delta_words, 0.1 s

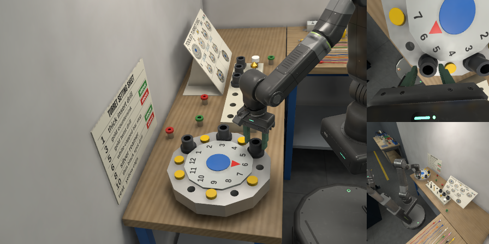R 138 774 876, 0 100 0, -77 0 64, 53. Base. Camera 895, -8 60 80, 99 13 0

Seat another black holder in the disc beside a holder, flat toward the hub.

R up 16 away 2 tipaway 0 B500500500
